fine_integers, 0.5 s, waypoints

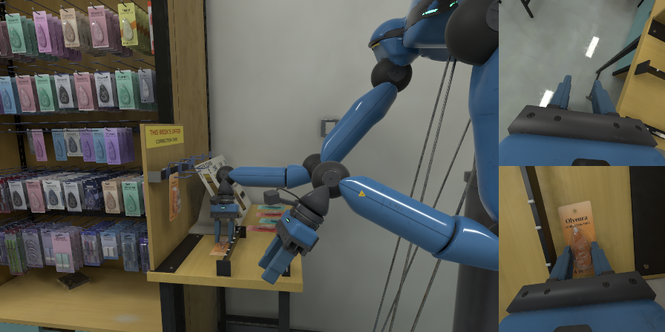R 615 -163 19, 0 31 -95, 100 0 0, 36. L 429 195 117, 55 14 -82, 24 -97 0, 40. Base. Camera 384 719 410, 15 -98 -14, -99 -15 -2
61514,-16320,1924,-20502,-20524,-3175,3594,42949,19531,11736,-29100,-3529,-9091,3999,0,0,0

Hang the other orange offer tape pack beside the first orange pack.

61530,-16280,7370,-20509,-20600,-3592,0,42937,19535,11740,-29099,-3528,-9092,3999,0,3,1
